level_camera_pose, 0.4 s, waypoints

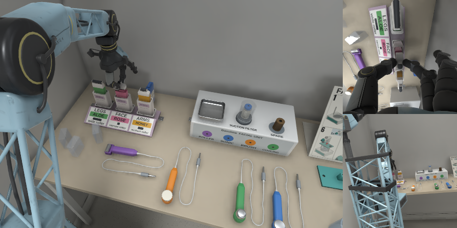R -228 643 739, 2 100 5, 33 -5 94, 13, tips 0 -20 175, 30 95 176, 0 17 178, -30 98 176. Camera 831, 0 75 66, 100 1 0
R443661435502600505533495594013t500500500i500500500m500500500r500500500

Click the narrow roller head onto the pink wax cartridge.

R443663434501600505532495595000t500528486i500501500m500459475
